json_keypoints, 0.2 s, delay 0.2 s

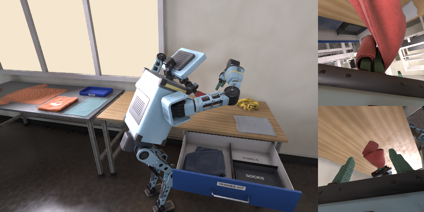R 536 -82 511, -15 36 -92, -93 -38 1, 80. L 456 62 394, 30 -80 -53, 89 4 45, 4. Base. Camera -472 -1144 1031, 36 82 -44, 91 -42 -3
{"right": {"points": [553.9, -125.1, 621.5, 582.0, -63.3, 510.6, 489.2, -101.0, 511.3]}, "left": {"points": [419.9, 157.8, 456.6, 466.8, 62.8, 399.0, 445.2, 61.8, 388.2]}, "base": [0.0, 0.0, 0.000]}

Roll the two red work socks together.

{"left": {"points": [420.2, 157.5, 457.3, 465.1, 62.6, 398.4, 447.0, 62.0, 389.1]}}
